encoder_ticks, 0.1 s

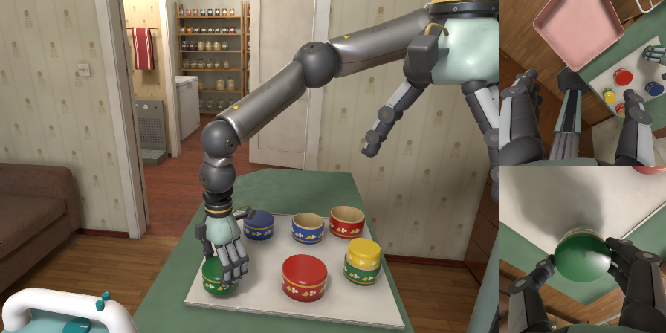R joints 72 42 -104 46 -61 8 7, 588 -474 74, 0 0 -100, -1 100 0, 80, tips 0 -49 145, 23 42 146, 0 48 147, -23 43 146. L joints 123 -10 -117 70 -70 42 -101, 555 -85 440, 0 0 -100, 0 -100 0, 126, tips 0 76 145, 23 -74 147, 0 -74 147, -23 -74 147. Torso joints 897. Base. Camera 932 54 564, -59 -73 -36, -78 63 0
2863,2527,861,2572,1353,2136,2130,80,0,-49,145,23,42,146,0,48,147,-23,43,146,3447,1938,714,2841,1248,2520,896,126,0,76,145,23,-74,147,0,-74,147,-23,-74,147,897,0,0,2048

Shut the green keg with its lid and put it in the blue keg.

2895,2627,900,2775,1309,2060,2202,65,0,-22,141,23,27,145,0,32,146,-23,28,145,3447,1939,714,2843,1248,2520,897,126,0,76,145,23,-74,147,0,-74,147,-23,-74,147,897,0,0,2048
